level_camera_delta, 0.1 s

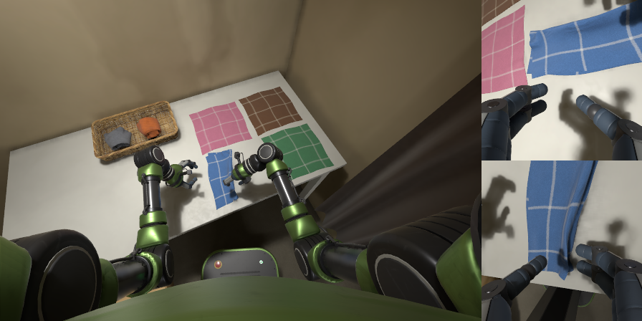R -27 846 343, -31 95 2, 87 28 41, 36, tips 0 -27 146, 12 26 147, -12 26 147. L -205 845 384, 44 78 45, 13 44 -89, 36, tips 0 27 145, 12 -26 147, -12 -26 147. Base. Head -3 62. Camera 1724, 0 88 47, 100 0 0

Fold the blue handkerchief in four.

R508499510511482500501t500500500i500500500m500500500 L505502501498498500501t500500500i500499500m500500500 B500500500
